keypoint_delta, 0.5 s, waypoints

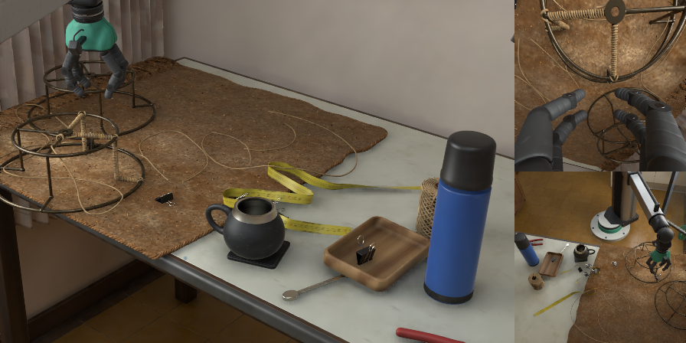R -302 586 1517, 3 99 13, -99 1 17, 42, tips 18 -29 146, 18 29 146, -18 29 146, -18 -29 147. Camera 735, 1 45 89, 100 -3 0

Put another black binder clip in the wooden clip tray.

R476500518503500505493500502t500500501i500500500m500500500r500500500
